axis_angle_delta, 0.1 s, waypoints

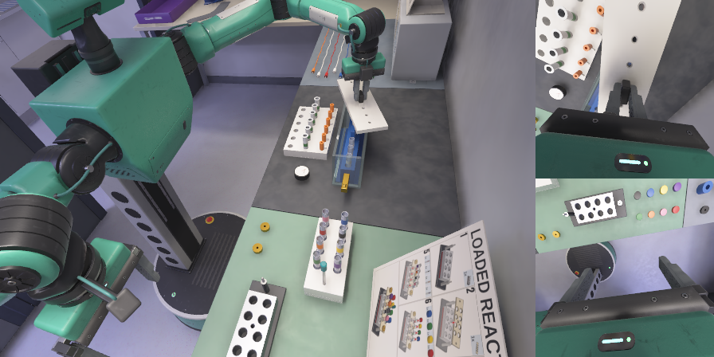R 381 -479 321, 0 0 -100, 0 -100 0, 110. L 643 293 185, 0 0 -100, 94 34 0, 14. Base. Camera 680 -546 748, -30 61 -74, 95 28 -15

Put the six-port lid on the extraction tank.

right position: 0.0 0.0 0.0; rotation: 0.13 -0.99 -0.04 0.1
left position: -0.2 -2.7 0.3; rotation: -0.01 -0.01 -1.00 7.7; gripper: 0.0
base: 0.0 0.0 0.0
